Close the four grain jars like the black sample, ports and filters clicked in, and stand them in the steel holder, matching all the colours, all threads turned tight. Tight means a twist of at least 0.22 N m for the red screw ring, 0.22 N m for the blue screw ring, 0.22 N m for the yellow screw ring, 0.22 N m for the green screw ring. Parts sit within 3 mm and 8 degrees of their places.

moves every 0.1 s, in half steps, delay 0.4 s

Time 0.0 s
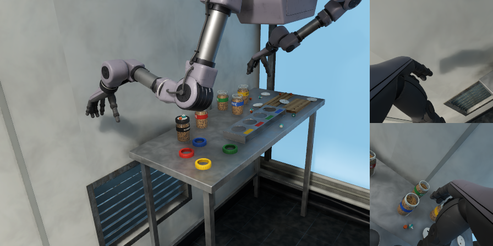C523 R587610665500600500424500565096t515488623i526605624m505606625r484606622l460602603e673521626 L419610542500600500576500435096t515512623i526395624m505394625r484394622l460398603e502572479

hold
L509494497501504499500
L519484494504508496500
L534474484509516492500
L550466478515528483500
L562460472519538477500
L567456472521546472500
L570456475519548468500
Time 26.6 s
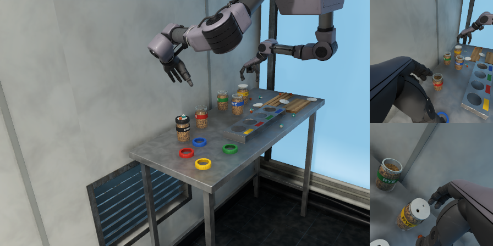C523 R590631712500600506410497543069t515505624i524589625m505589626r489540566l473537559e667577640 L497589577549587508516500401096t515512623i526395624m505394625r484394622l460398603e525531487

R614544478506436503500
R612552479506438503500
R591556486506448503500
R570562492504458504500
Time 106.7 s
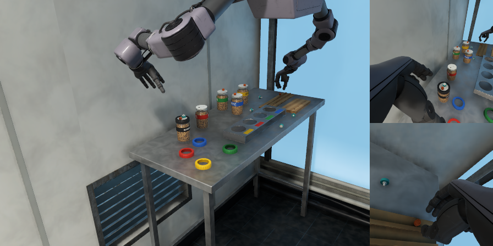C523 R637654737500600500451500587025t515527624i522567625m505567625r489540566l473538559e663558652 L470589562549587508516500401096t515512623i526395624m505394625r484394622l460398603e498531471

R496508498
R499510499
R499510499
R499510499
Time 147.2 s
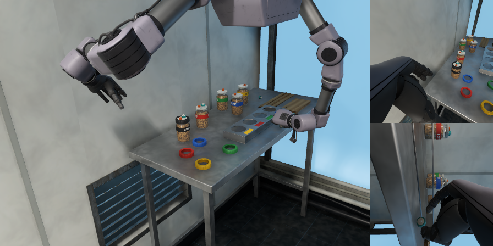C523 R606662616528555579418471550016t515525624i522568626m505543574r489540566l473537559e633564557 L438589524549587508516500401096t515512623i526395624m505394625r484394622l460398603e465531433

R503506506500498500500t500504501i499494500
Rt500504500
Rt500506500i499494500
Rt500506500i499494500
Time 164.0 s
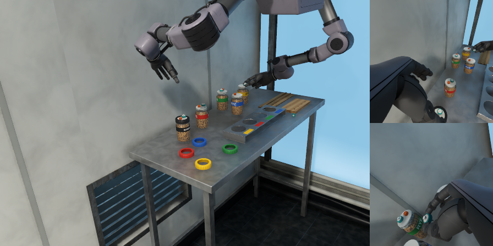C523 R574631688409538483490518598005t514532624i522561625m505544563r488542556l472540551e668568620 L483589592549587508516500401096t515512623i526395624m505394625r484394622l460398603e510531501

R467514459492484527500
R473520468494486525500
R485528481495488518500
R495528491495492510500
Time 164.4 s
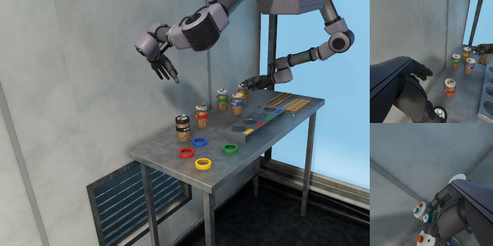C523 R569631680406522473478520595005t514532624i522561625m505545563r488542556l472540551e672569630 L483589592549587507516500401096t515512623i526395624m505394625r484394622l460398603e510531501

hold
R500506497
R500504500500498500500
R500502500
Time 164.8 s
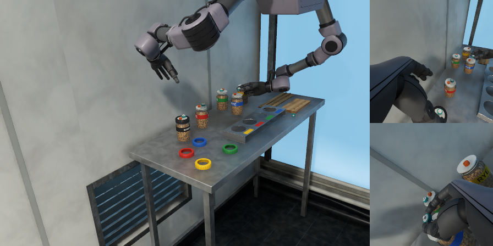C523 R565635675406508466468520593006t515532625i522561625m505545563r488543556l472540551e666572636 L483589592549587508516500401096t515512623i526395624m505394625r484394622l460398603e510531501

hold
hold
hold
hold
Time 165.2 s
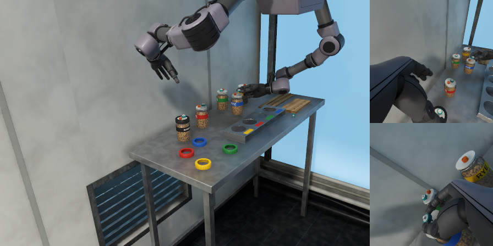C523 R565636675407508465467520592006t515532625i522561625m505545563r488543556l472540551e665573636 L483589592549587508516500401096t515512623i526395624m505394625r484394622l460398603e510531501

R497504500497496497500
R499508501495492494500
R497508503
R499508501
R500510500
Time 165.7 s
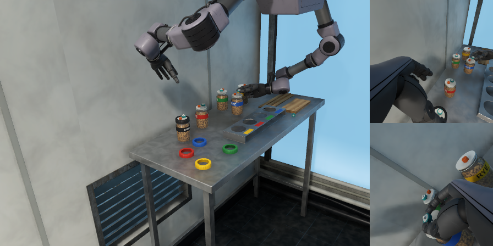C523 R565636675407508464467520592006t515532625i522561625m505545563r488543556l472540551e665573636 L483589592549587508516500401096t515512623i526395624m505394625r484394622l460398603e510531501

R501510499
Rt501512496
R500502500
hold
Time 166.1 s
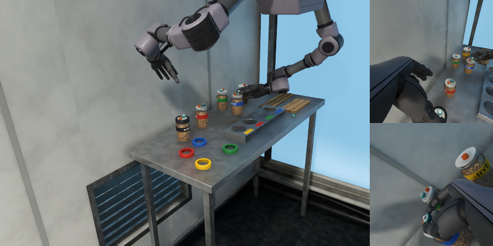C523 R564638675408509461464523590006t515532625i522561625m505545563r488543556l472540551e664573637 L483589592549587508516500401096t515512623i526395624m505394625r484394622l460398603e510531501

hold
Rt502509498i499492498
R500500500500498500500t501503499i500497499
Rt500499500i500500499
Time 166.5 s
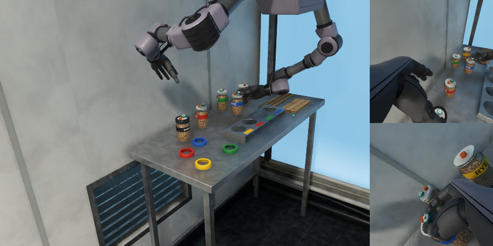C523 R565639675408509461464523590006t514532624i522561625m505545563r488543556l472540551e664573637 L483589592549587508516500401096t515512623i526395624m505394625r484394622l460398603e510531501

Ri500500499
Rt500499500i500501500
Rt500499500
Rt500497500i500503500
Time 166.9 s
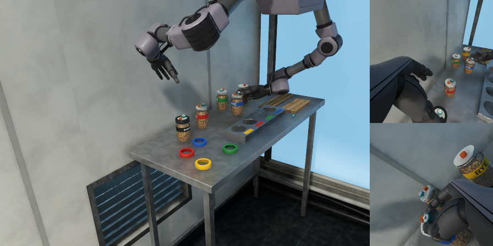C523 R565639675409509461463523590007t514532624i522561626m505545563r488543556l472540551e664573638 L483589592549587508516500401096t515512623i526395624m505394625r484394622l460398603e510531501

Rt500496500i500503500
Rm500499502r500499502l500499501
Rt501498500m500499505r500499505l500499504
R500498500i500501500m500500506r500497507l501498505
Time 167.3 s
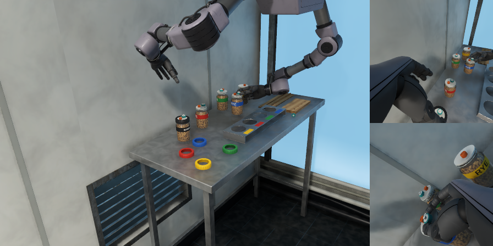C523 R565639675409509460463523590009t514530624i522563625m505545563r488543556l472540551e664573638 L483589592549587508516500401096t515512623i526395624m505394625r484394622l460398603e510531501

R500490500m500500506r500498507l500498505
R500482500t501500500m500500506r500499505l500499504
R504478502m500499505r500500503l500500503
R513480502r500500502
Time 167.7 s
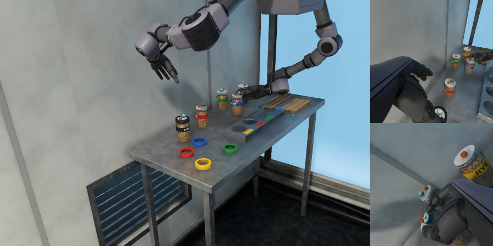C523 R565639675409509460463523590014t514526624i522566625m505544566r488542559l473539554e664573638 L483589592549587508516500401096t515512623i526395624m505394625r484394622l460398603e510531501

R537490507504494493500
R565504511509488486500m500500501
R590514517516480479500
R603520516522476474500
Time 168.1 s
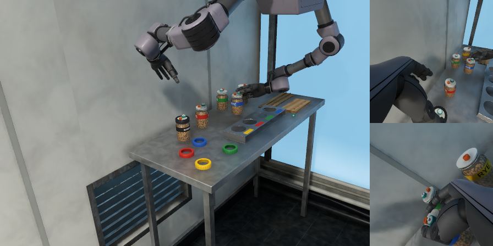C523 R565636675409509460463523590014t515526624i522566625m505544573r489540565l473538559e667572636 L483589592549587508516500401096t515512623i526395624m505394625r484394622l460398603e510531501

R610522512528472471500
R612524502532470470500
R611526489535468473500
R604526474536468474500
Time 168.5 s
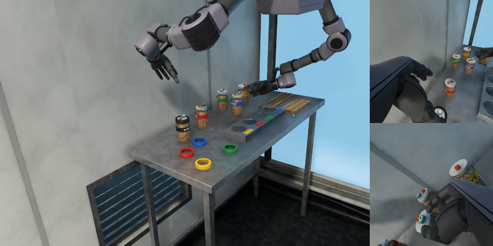C523 R580637677415523453456520588014t515526624i522566625m505544574r489540566l473538559e680566643 L483589592549587508516500401096t515512623i526395624m505394625r484394622l460398603e510531501

R600526458539468477500
R595526446539468480500
R591528439539470483500
R584530438536474488500
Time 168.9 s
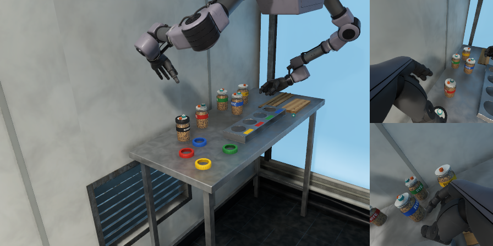C523 R604644676434552445441511580014t515526624i522566625m505544574r489540566l473538559e693555649 L483589592549587508516500401096t515512623i526395624m505394625r484394622l460398603e510531501

R571532444530478491500
R557532455523482495500
R535532473517486498500
R517528486510492499500
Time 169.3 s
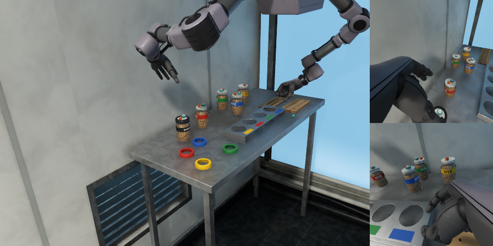C523 R624650665455575451426499567014t515526624i522566625m505544574r489540566l473538559e700547645 L483589592549587508516500401096t515512623i526395624m505394625r484394622l460398603e510531501

R506518495504496499500
hold
R500502500
hold
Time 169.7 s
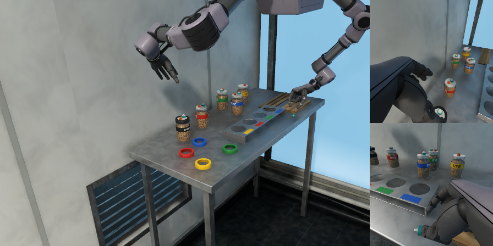C523 R635657658463583459418492557014t515526624i522566625m505544574r489540566l473538559e699548642 L483589592549587508516500401096t515512623i526395624m505394625r484394622l460398603e510531501

R500500500
hold
Rt500498500i500502500
R499504499
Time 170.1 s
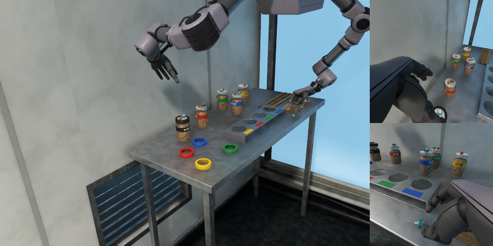C523 R636659657463584459418492556014t515526624i522566625m505544574r489540566l473538559e699549642 L483589592549587508516500401096t515512623i526395624m505394625r484394622l460398603e510531501

R496510496
R495514494503498500500
R493516493
R493518493
R492518491
R493516493
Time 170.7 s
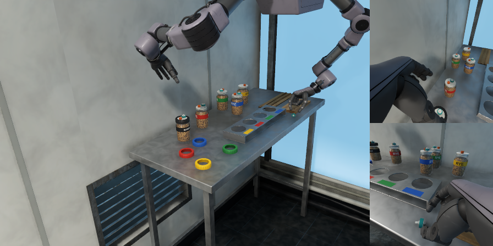C523 R635661656464584459417491556016t515525624i522568625m505544574r489540566l473538559e697550641 L483589592549587508516500401096t515512623i526395624m505394625r484394622l460398603e510531501

R496514493t500502500
Rt500505500i500496500
R500502500500498500500
Rt499504500
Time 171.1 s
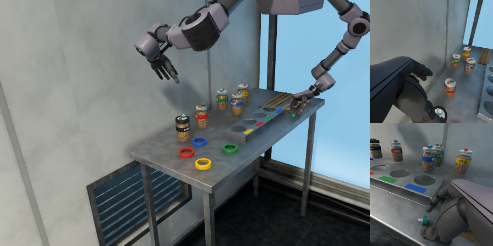C523 R634664655464584460417491555016t515525624i522568625m505544574r489540566l473538559e694553639 L483589592549587508516500401096t515512623i526395624m505394625r484394622l460398603e510531501

R499502501t499504500i499496500
Rt499504500
Rt499504500i500496500
Rt499504500i500498500
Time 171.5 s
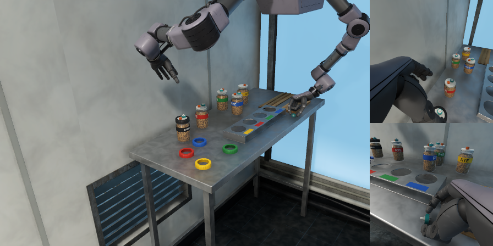C523 R633665654464584459417491555010t516529624i522565625m505544574r489540566l473538559e694554639 L483589592549587508516500401096t515512623i526395624m505394625r484394622l460398603e510531501

Rt499503499i500497499
Rt500507498i500493498m500500498r500500498l500500499
Rt500511496i499489496m500500497r500500497l500500497
R500498500501500499500m500500497
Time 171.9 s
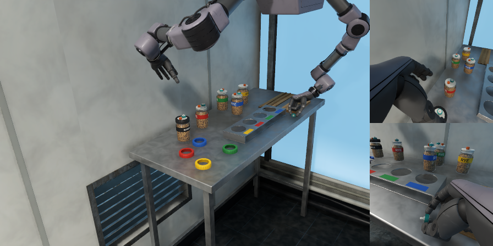C523 R633665654464584459417491555007t516531625i522562626m505544574r489540566l473538559e694554639 L483589592549587508516500401096t515512623i526395624m505394625r484394622l460398603e510531501

R497480500506498497500t500511497i499489497m500500497r500500497
R494458503510494496500t501509498i499491497m500500497r500500497l500500498
R483442514519486491500t502505499i499494498m500500497l500500498
R468434527527482488500t503504499i500496498m500500497r500500497l500500498
